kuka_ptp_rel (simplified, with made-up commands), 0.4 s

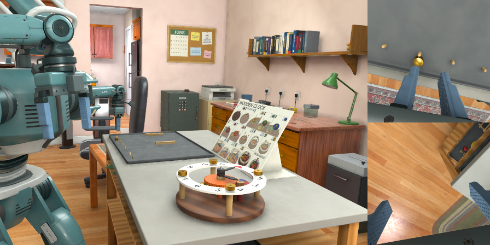R joints 140 51 -110 119 -61 90 -117, 363 -199 283, 12 0 -99, 0 100 0, 110. L joints 96 142 -91 69 -95 91 -29, -109 727 75, 0 -1 -100, 69 -73 1, 28. Torso joints 330. Base. Camera 845 -752 424, -35 92 -17, 93 36 3

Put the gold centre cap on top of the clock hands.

R: PTP_REL {A1 0.01, A2 -0.05, A3 0.00, A4 -0.01, A5 0.02, A6 -0.01, A7 0.03}
L: PTP_REL {A1 -0.14, A2 -1.09, A3 -0.20, A4 -4.69, A5 0.16, A6 -0.73, A7 -3.78}
